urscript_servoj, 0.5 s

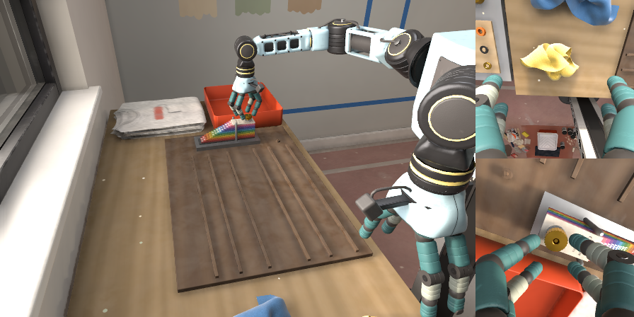R joints 36 86 -40 81 88 -85 -28, 409 -571 912, 0 0 -100, 93 37 0, 31, tips 18 -23 131, 19 24 131, -19 24 131, -19 -23 131. L joints 98 64 -78 113 -79 106 -38, 418 259 1072, 0 0 -100, 0 -100 0, 112, tips 19 66 131, 19 -66 131, -19 -66 131, -19 66 131. Torso joints 689. Base. Camera 704 509 1434, -20 -82 -54, -97 25 -1
servoj([0.6215, 1.5065, -0.7011, 1.4147, 1.5331, -1.4798, -0.4904]) # right
rq_move(185) # right
set_thumb([0.018, -0.023, 0.131]) # right
set_index([0.019, 0.024, 0.131]) # right
set_middle([-0.019, 0.024, 0.131]) # right
set_ring([-0.019, -0.023, 0.131]) # right
servoj([1.7166, 1.1150, -1.3694, 1.9803, -1.3739, 1.8474, -0.6707]) # left
rq_move(0) # left
set_thumb([0.019, 0.066, 0.131]) # left
set_index([0.019, -0.066, 0.131]) # left
set_middle([-0.019, -0.066, 0.131]) # left
set_ring([-0.019, 0.066, 0.131]) # left
set_torso([0.689])
set_base([0.000, 0.000, 0.0000])

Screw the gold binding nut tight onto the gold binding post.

servoj([0.7397, 1.4540, -0.7873, 1.4207, 1.4967, -1.5172, -1.6828]) # right
set_index([0.019, 0.023, 0.131]) # right
servoj([1.7158, 1.1157, -1.3699, 1.9814, -1.3744, 1.8465, -0.6705]) # left
set_base([0.000, 0.000, -0.0001])
